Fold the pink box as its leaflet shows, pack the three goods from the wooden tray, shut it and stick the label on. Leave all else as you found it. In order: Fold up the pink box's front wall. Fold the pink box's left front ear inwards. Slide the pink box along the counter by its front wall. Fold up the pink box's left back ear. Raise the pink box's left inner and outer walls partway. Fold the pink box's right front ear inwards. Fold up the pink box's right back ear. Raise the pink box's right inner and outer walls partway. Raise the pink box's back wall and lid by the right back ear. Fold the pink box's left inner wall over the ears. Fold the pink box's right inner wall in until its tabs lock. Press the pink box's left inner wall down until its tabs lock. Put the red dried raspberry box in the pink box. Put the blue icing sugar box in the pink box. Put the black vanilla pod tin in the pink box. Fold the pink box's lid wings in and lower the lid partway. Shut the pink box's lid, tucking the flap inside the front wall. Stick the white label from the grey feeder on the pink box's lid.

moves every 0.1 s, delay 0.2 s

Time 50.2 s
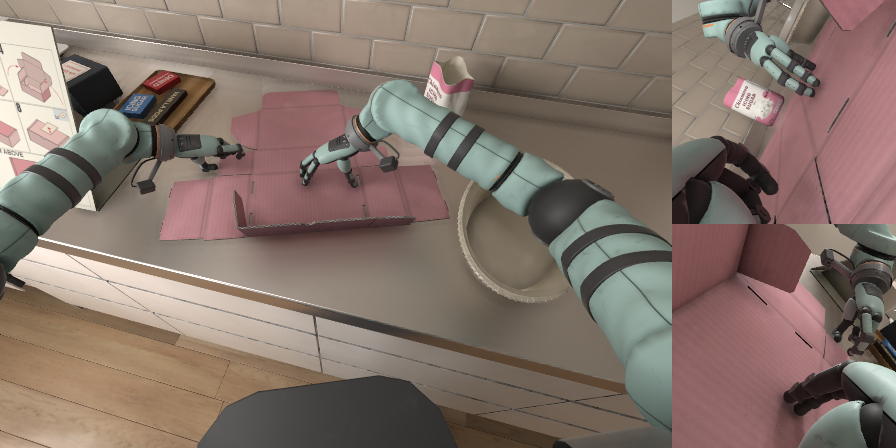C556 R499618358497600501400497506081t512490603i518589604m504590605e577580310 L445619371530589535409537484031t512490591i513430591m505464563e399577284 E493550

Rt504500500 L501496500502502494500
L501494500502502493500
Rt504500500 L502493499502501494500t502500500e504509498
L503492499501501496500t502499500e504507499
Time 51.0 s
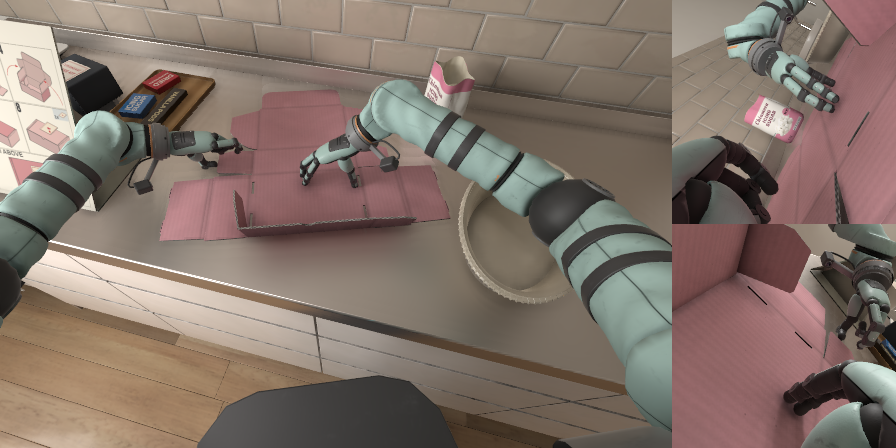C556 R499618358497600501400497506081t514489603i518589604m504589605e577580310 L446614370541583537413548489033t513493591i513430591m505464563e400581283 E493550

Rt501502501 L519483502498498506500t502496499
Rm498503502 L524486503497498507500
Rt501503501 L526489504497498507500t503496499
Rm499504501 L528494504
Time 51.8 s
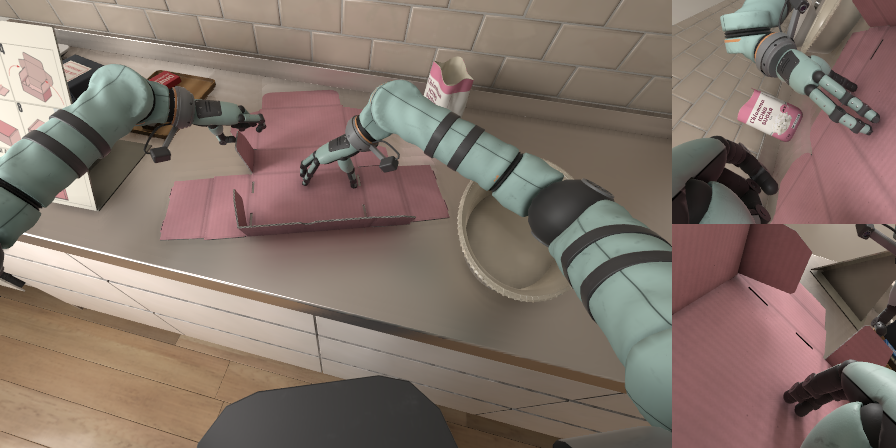C556 R499618358497600501400497506081t514490603i518589604m503590606e577580311 L459602372526590534407533483027t511486590i513430591m505464563e401571289 E493550

Rt501503500 L522511503t504507501
Rt499504500m499500501 L520510502
Rt499503500 L517511502t500503500
Rm498500500 L514513502
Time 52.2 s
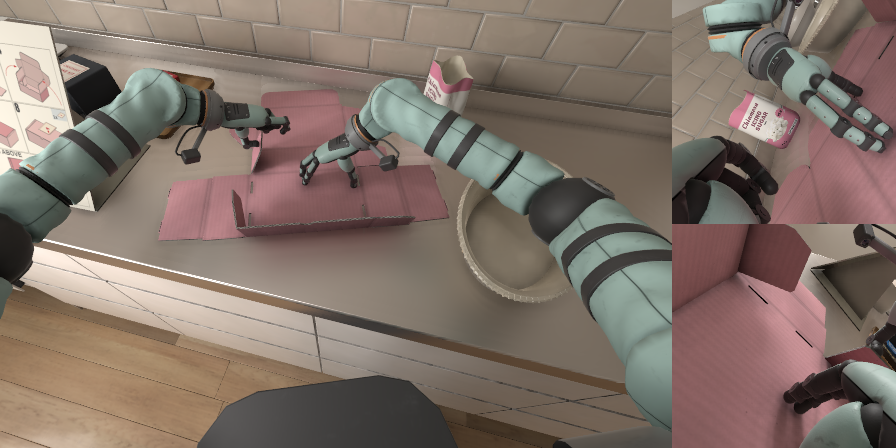C556 R499618358497600501400497506081t516491603i518589604m504591606e576579310 L470605373527590534407534483030t516490591i513430591m505464563e406573291 E493550

Rt499502500m498499500 L511513501t499501500
L505509501t498500500
Rt499503500 L501503500
Rm498499501 Lt498500500
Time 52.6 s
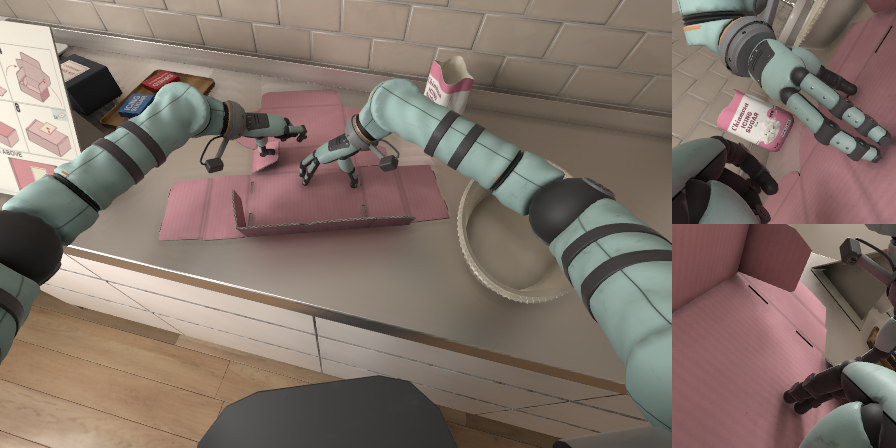C556 R499618358498600501400497506081t515491602i518589604m504591605e576579310 L477610374527590534408534483033t516492591i513430591m505464563e412576292 E493550

Rt498503500
Rm498498502
Lt499499500
L499501501
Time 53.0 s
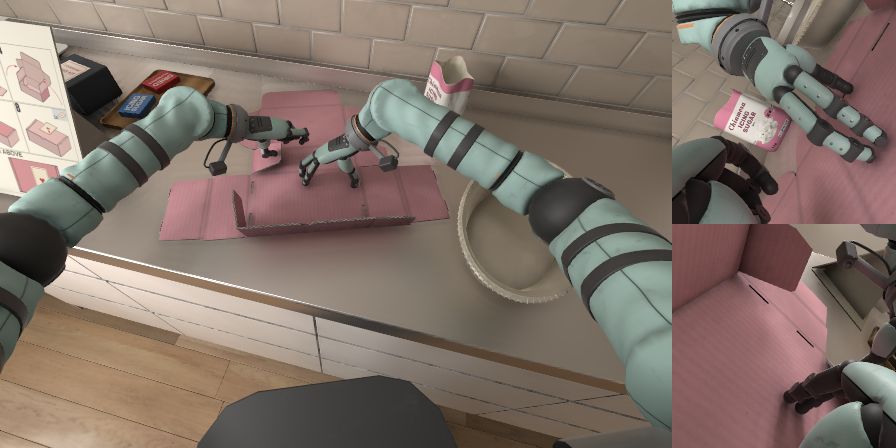C556 R499618358498600501400498506081t515491602i518589604m503591604e576579310 L478611374527590534408534483032t513492591i513430591m505464563e412576292 E493550

L498501501t499499499
Rt498503500
Rm499498502
hold
Rt498503501m499497502
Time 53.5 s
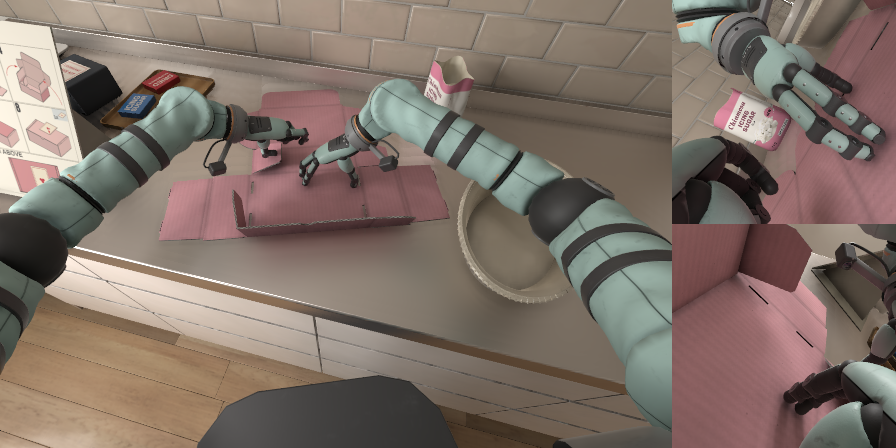C556 R499618358497600501400497506081t514491602i518589604m503591605e576579310 L477612374527590534408534483031t512491591i513430591m505464563e412577292 E493550

hold
hold
Rt498503501
hold
Rt497503500
hold
Lt501501500
hold
Rm499497502
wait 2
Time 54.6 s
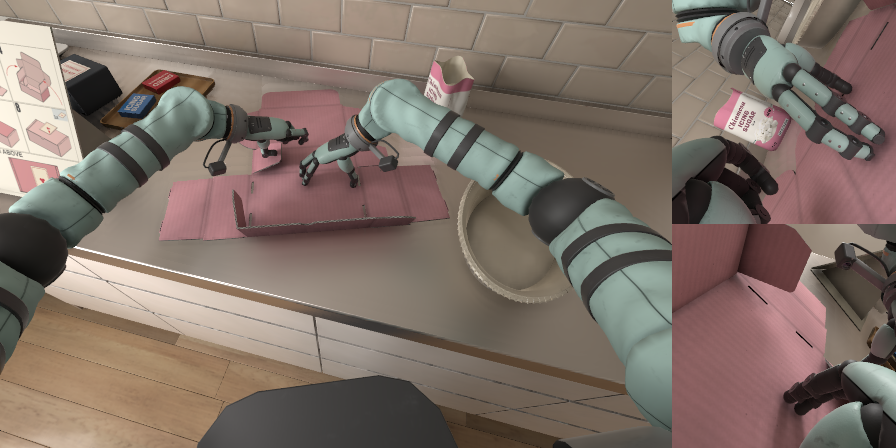C556 R498618358497600501400497506081t514492602i518589604m503590605e577579310 L477612374527590534408534483031t513491591i513430591m505464563e412577292 E493550

hold
hold
hold
hold
Rt497502500m499496502
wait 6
Rt496503500
hold
hold
hold
Lt500499500
Rm499496502
hold
hold
hold
Lt500501500
hold
L491494499e492494498
L471480496
Rt497502501m499495502 L455474489
L450481480498501500500
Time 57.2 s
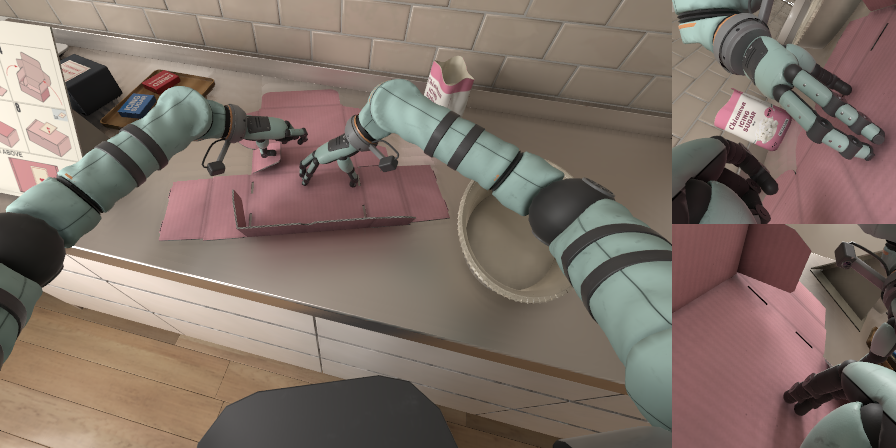C556 R498618358497600501400497506081t513492602i518589604m503590605e576579310 L476611374527590534408534483031t513491591i513430591m505464563e410576292 E493550

L450491473496502500500
Rt498502500 L453502468492505499500
L455509465489507499500e474496477
L456512464488508500500
